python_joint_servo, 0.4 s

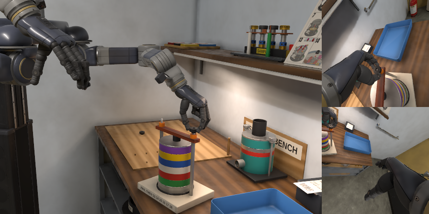R joints 103 96 -46 102 104 -94 7, 339 -430 474, 0 0 -100, 100 0 0, 96, tips 15 -12 123, 21 106 124, 4 106 125, -13 107 122, -28 104 102. L joints 6 91 -89 70 59 -71 60, 599 -51 274, 0 1 -100, -99 16 0, 20, tips 16 -31 123, 24 -67 125, 6 -65 125, -10 -42 56, -22 -41 51. Torso joints 670. Base. Camera 683 -1071 589, -18 95 -24, 98 19 2
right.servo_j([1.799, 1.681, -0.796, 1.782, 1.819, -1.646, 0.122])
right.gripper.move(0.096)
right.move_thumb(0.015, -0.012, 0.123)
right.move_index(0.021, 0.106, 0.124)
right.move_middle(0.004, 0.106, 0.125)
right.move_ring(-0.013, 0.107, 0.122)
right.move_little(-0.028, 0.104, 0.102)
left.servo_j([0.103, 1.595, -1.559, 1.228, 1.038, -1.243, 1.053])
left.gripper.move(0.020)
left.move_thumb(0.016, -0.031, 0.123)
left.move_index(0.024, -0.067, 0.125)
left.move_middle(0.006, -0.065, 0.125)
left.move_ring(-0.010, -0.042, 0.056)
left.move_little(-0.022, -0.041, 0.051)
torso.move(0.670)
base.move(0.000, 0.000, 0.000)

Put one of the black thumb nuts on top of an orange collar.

right.servo_j([1.798, 1.683, -0.795, 1.776, 1.820, -1.648, 0.118])
left.servo_j([0.215, 1.522, -1.444, 1.137, 1.429, -1.024, 0.071])
left.gripper.move(0.005)
left.move_thumb(0.017, -0.060, 0.111)
left.move_index(0.021, -0.048, 0.119)
left.move_middle(0.005, -0.051, 0.118)
left.move_ring(-0.010, -0.043, 0.056)
